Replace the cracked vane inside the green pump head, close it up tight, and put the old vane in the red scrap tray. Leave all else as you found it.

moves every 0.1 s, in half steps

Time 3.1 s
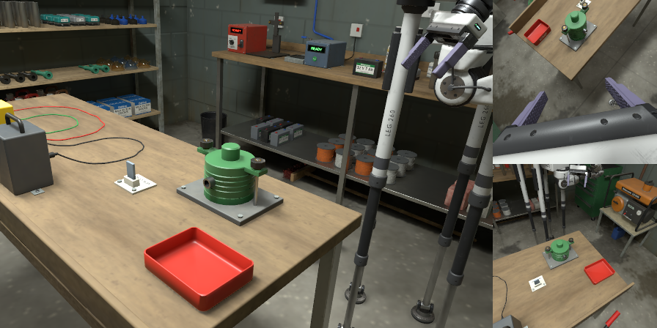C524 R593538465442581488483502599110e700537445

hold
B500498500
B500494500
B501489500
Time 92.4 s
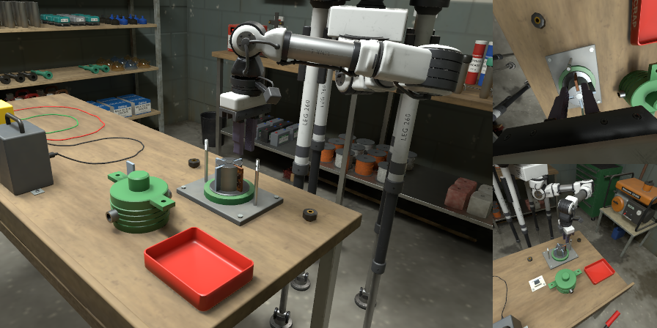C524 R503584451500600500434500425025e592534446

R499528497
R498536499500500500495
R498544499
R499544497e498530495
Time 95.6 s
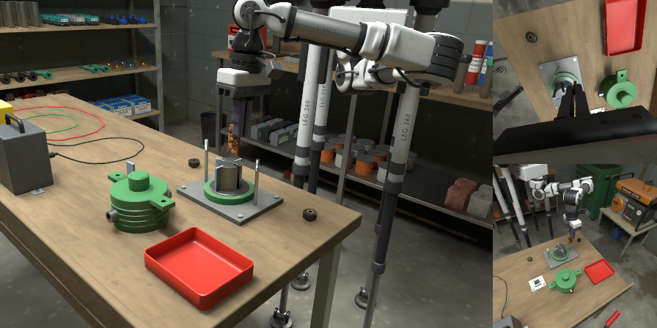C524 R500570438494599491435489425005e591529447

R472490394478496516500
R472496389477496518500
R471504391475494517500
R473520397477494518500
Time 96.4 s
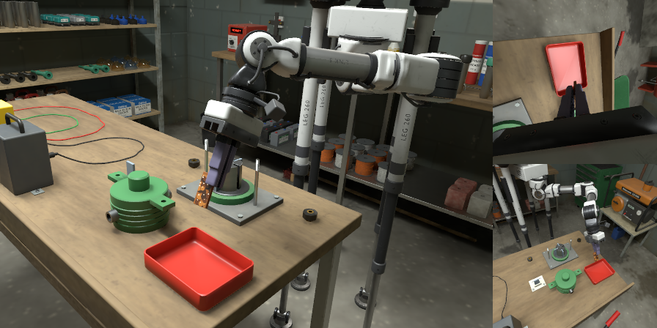C524 R490581397472587459447451431005e592537445

R481574433479496517500
R486564448485496515500
R490552463489498510500
R494534480493500506500
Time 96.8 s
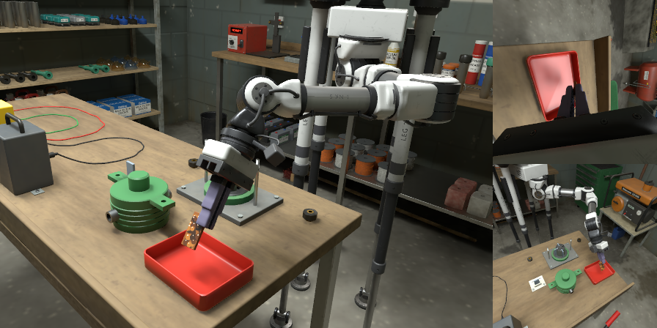C524 R488593387466580450453440436005e593547444

R497520492497500503500
hold
R500504500
hold
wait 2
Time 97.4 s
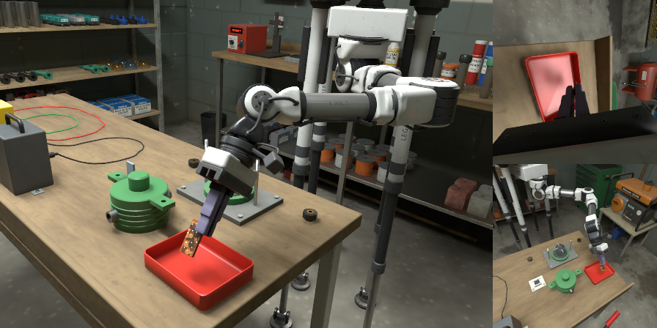C524 R488595387466579449453439436005e593549444

R500506500
R500514500
R500526500
R500534500
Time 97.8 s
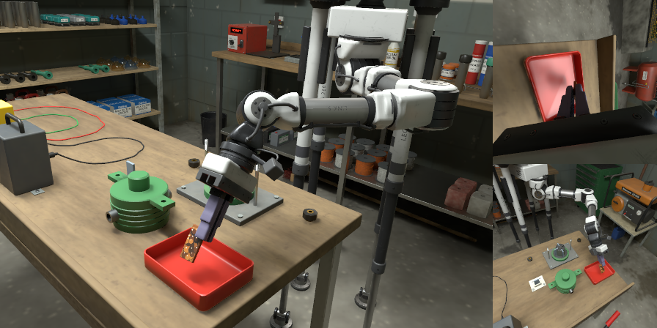C524 R488599387466579449453439436005e593550444

R499540502
R500540500
R500532500
R500522500
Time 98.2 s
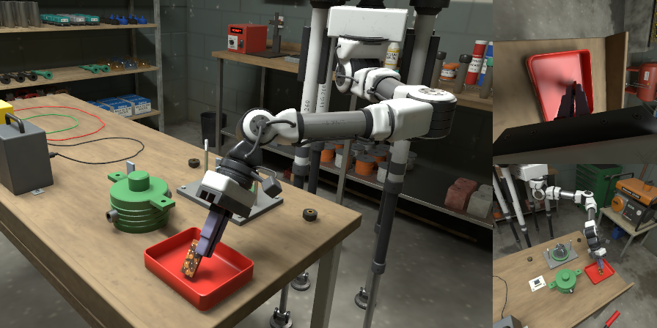C524 R488606387466579449453439436005e593554444

R500514500
R500508500500500500523
hold
hold
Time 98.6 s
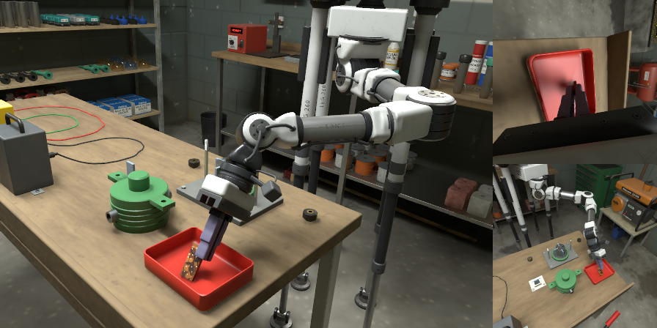C524 R488607387466579449453438437005e593556444

hold
hold
hold
hold
hold
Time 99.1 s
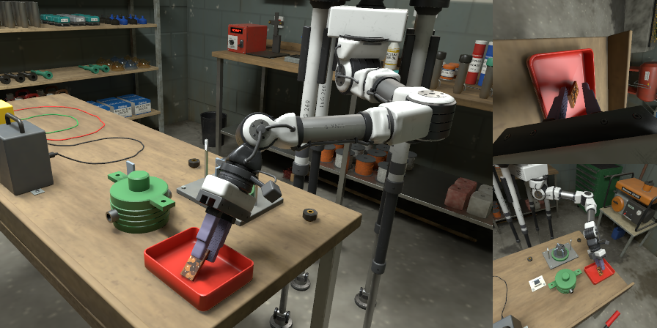C524 R488607387466579449453439436028e593556444

R501494503
R504486506
R508474512
R510464517
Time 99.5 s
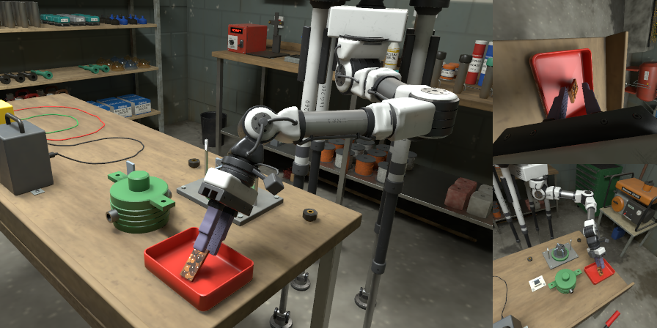C524 R489604388466579449453439436028e594554444

R505456528501500498500
R498450540504500495500
R480450557510502491500
R463450569514502489500
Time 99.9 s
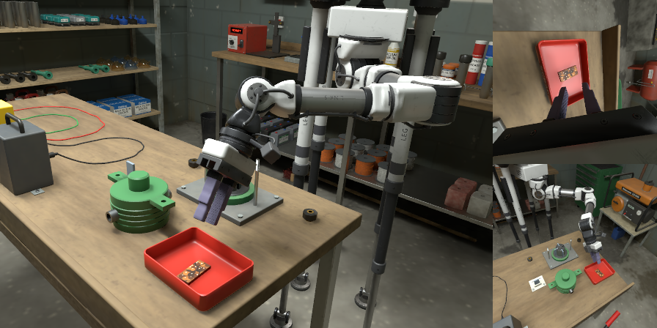C524 R486594398468582453451443434028e594548444

R448452580517504486500
R441454585517504486500
R438462591520504485500
R436470592520504485500
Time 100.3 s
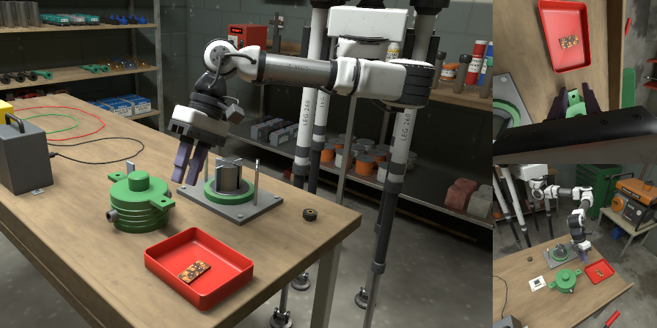C524 R474585415476591465444458429028e579540444

R435480594520504485500
R432490597518504484500
R432500597520504485500
R432506597520502485500
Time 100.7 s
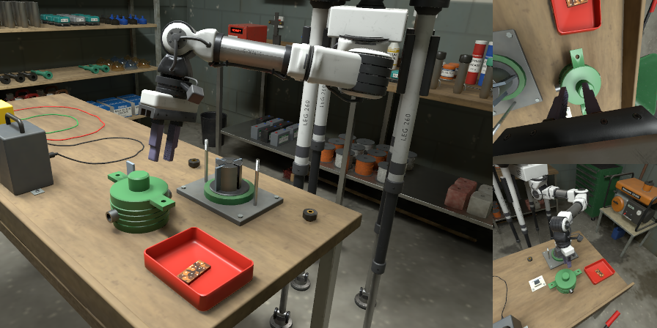C524 R460583435486597478439474425028e560537447

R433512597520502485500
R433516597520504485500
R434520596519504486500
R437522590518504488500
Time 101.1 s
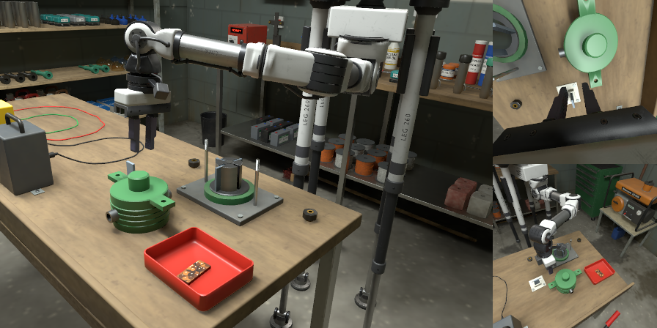C524 R446586455495600492435491424028e540538454

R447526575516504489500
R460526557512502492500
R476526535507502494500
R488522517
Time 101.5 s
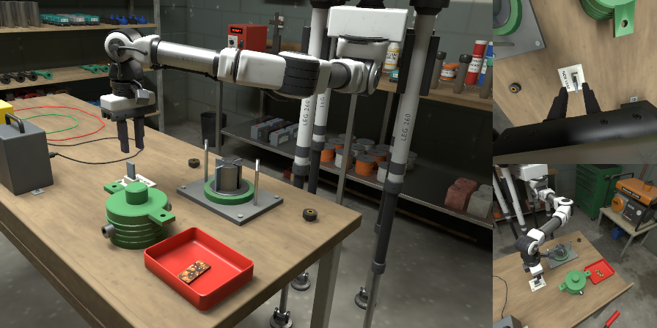C524 R438591465501600499434500425028e527542462

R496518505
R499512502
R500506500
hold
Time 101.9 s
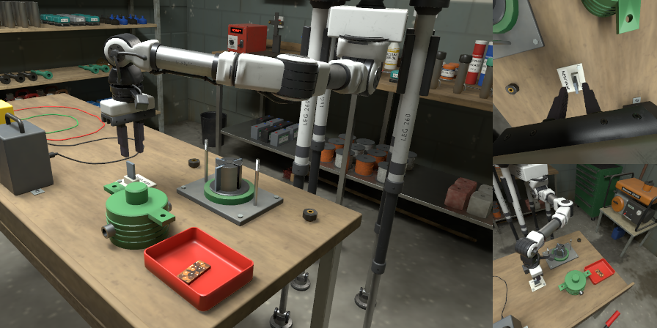C524 R438594465501600499434500425028e527543462

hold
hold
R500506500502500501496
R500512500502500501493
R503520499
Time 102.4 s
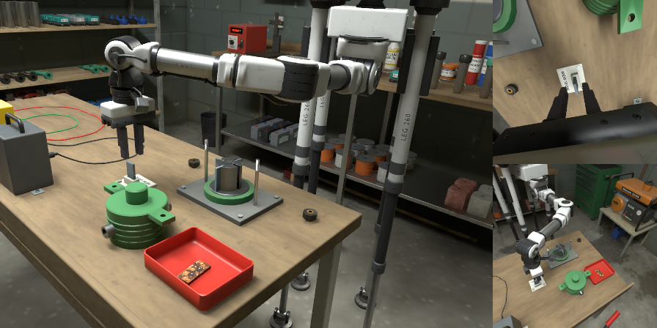C524 R438595465500600500434500425028e527544461

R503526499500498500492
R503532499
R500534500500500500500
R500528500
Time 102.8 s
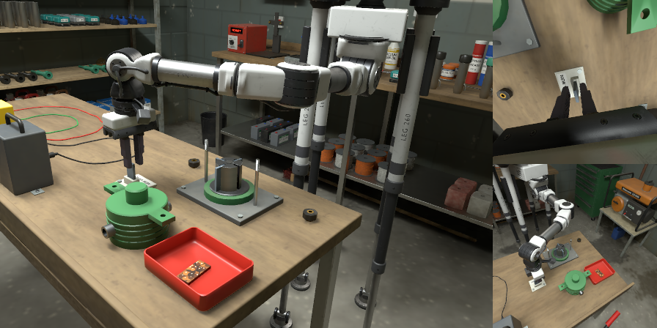C524 R438602465500600500434500425020e528547461

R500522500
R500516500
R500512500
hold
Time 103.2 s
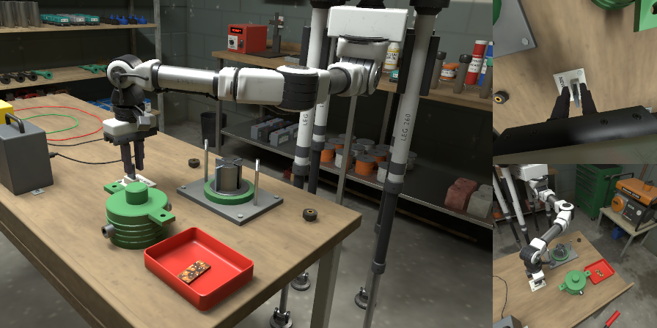C524 R438605465500600500434500425020e528549461

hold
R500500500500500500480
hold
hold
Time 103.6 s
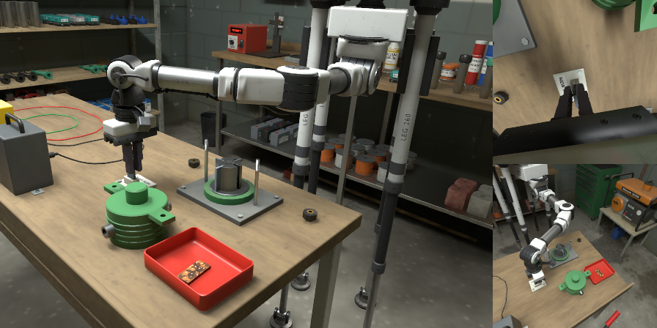C524 R438605465500600500434500425006e528549461

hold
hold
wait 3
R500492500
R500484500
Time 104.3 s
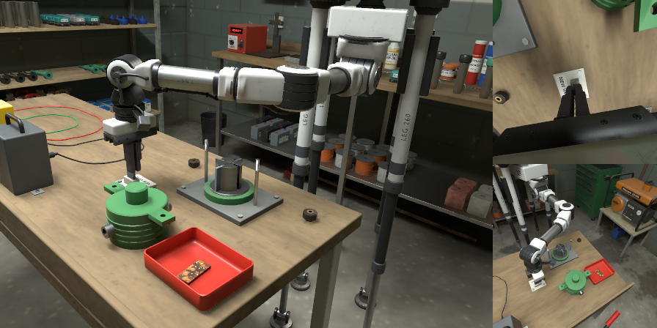C524 R438604465500600500434500425005e528549461

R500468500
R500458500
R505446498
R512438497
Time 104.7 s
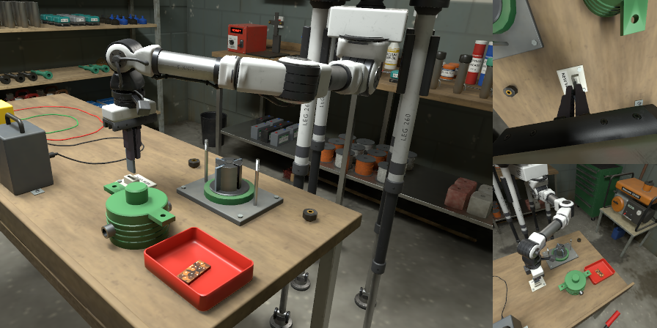C524 R439595465500600500434500425005e528544461

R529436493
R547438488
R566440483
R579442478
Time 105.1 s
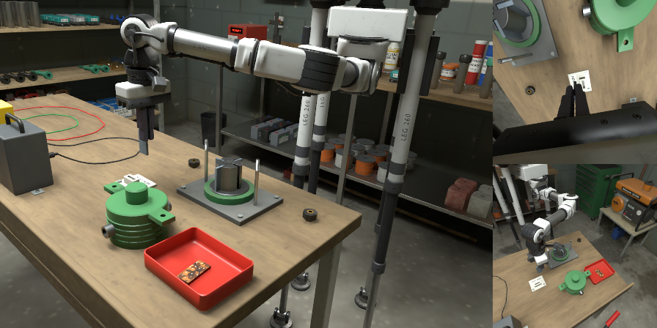C524 R449582463500600500434500425005e536538457

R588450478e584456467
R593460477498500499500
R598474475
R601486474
